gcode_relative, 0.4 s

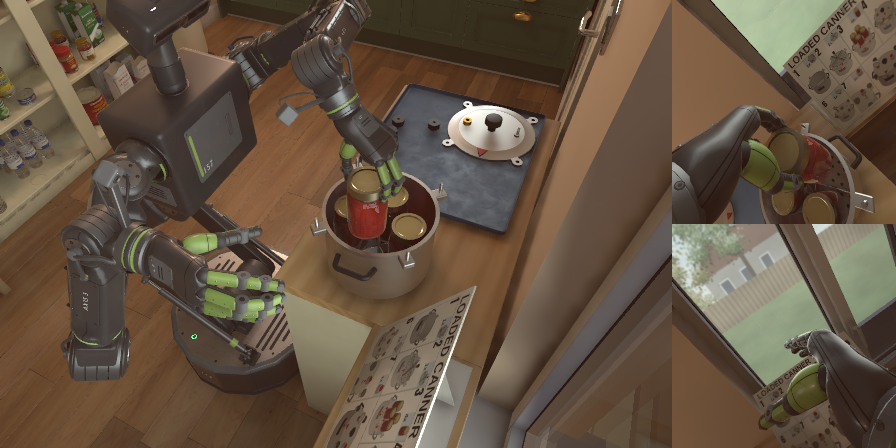R 477 -342 412, 69 68 -25, 72 -66 20, 96, tips 15 -12 123, 21 106 124, 4 106 125, -13 107 122, -28 104 102. L 495 -65 298, 0 0 -100, -99 17 0, 64, tips 15 -7 125, 24 -85 126, 6 -85 126, -10 -42 56, -22 -42 51. Base. Camera 737 -608 898, -32 56 -77, 89 45 -4

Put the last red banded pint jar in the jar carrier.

T1 G91 G1 X0.2 Y0.0 Z-0.1
T2 G91 G1 X0.2 Y0.8 Z-70.7 A0.6 B-0.7 C0.0 S48.9
